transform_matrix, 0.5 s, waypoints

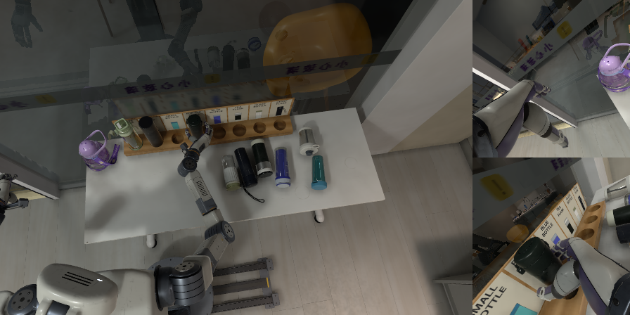R 740 -280 874, 92 23 -32, 24 -97 -1, 77, tips 15 0 124, 21 92 125, 4 92 125, -13 90 122, -27 90 109. L 479 400 1050, 20 10 -97, -95 -24 -22, 96, tips 15 12 123, 21 -106 124, 4 -106 125, -13 -107 122, -28 -104 102. Base. Camera 70 -374 2177, 35 -5 -93, -14 -99 0
right matrix: 0.317 0.242 0.917 0.740 0.071 -0.970 0.232 -0.280 0.946 -0.008 -0.325 0.874; gripper: 0.077; thumb: 0.015 0.000 0.124; index: 0.021 0.092 0.125; middle: 0.004 0.092 0.125; ring: -0.013 0.090 0.122; little: -0.027 0.090 0.109
left matrix: 0.257 -0.945 0.200 0.479 -0.965 -0.241 0.104 0.400 -0.050 -0.220 -0.974 1.050; gripper: 0.096; thumb: 0.015 0.012 0.123; index: 0.021 -0.106 0.124; middle: 0.004 -0.106 0.125; ring: -0.013 -0.107 0.122; little: -0.028 -0.104 0.102
base: 0.000 0.000 0.000

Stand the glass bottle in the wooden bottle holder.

right matrix: 0.314 0.267 0.911 0.726 0.100 -0.963 0.248 -0.283 0.944 0.013 -0.329 0.877; gripper: 0.073; thumb: 0.015 0.003 0.125; index: 0.021 0.091 0.125; middle: 0.004 0.090 0.125; ring: -0.013 0.091 0.122; little: -0.027 0.092 0.108
